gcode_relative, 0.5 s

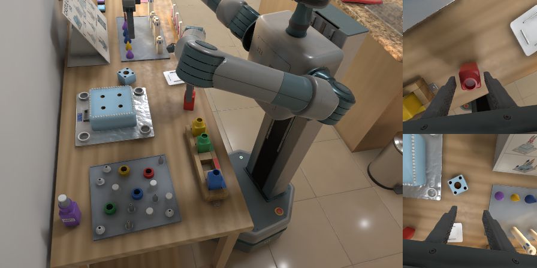R 458 -498 1067, 0 0 -100, -26 -96 0, 56. L 320 -196 931, 0 0 -100, -54 -84 0, 62. Base. Camera 768 632 1767, -35 -55 -75, -89 45 9

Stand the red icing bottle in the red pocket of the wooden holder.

T2 G91 G1 X0.2 Y0.8 Z-6.8 A-0.3 B-0.5 C0.0 S39.5
